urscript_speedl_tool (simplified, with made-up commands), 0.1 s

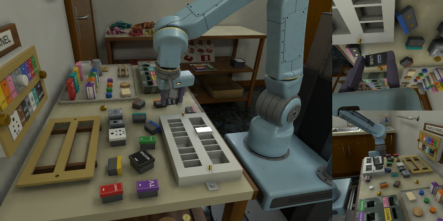R 3 300 602, -5 99 16, -94 0 -35, 43. Camera 388, 1 48 87, 100 -2 0

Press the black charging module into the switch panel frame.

speedl(in_tool([0.177, -0.062, -0.013, -0.04, 1.29, 0.18]), a=5)
rq_move(135)
